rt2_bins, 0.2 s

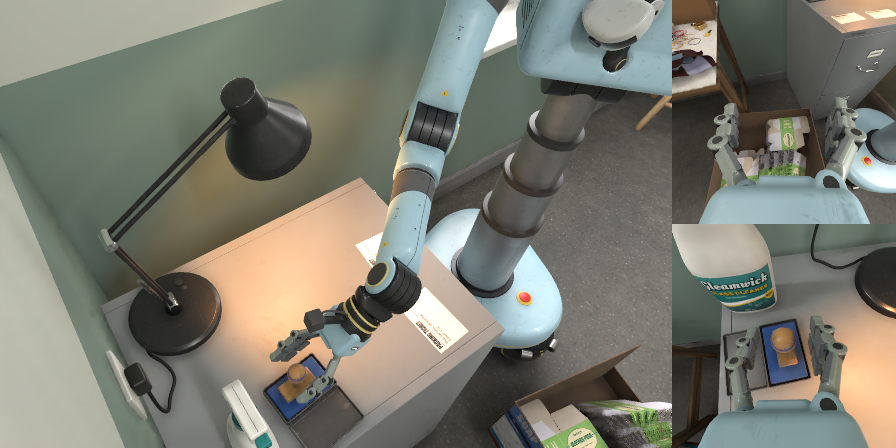R 634 -452 70, 50 -58 -64, -77 -64 -1, 64. L 448 340 69, 43 -81 -40, -89 -45 -5, 104. Camera 923 -366 876, -60 -7 -79, -18 98 5

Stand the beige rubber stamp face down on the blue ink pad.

0 127 130 130 128 128 128 97 128 128 128 128 128 128 0
